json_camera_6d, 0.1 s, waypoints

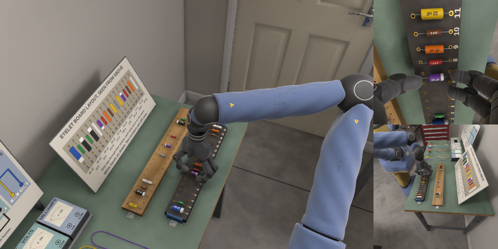R 24 185 1250, -6 80 60, 87 34 -37, 42, tips 0 -34 159, 15 33 161, -15 30 160. Base. Camera 1945, 0 -67 -75
{"arm": {"position": [0.024, 0.185, 1.250], "rotation": [0.496, -0.497, 0.712, 0.866, 0.339, -0.366], "gripper": 0.042, "thumb": [0.000, -0.034, 0.159], "index": [0.015, 0.033, 0.161], "middle": [-0.015, 0.030, 0.160]}, "base": [0.000, 0.000, 0.000]}

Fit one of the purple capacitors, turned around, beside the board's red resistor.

{"arm": {"position": [0.024, 0.191, 1.256], "rotation": [0.496, -0.497, 0.712, 0.866, 0.340, -0.365], "gripper": 0.038, "thumb": [0.000, -0.031, 0.158], "index": [0.015, 0.029, 0.159], "middle": [-0.015, 0.030, 0.160]}, "base": [0.000, 0.001, 0.000]}
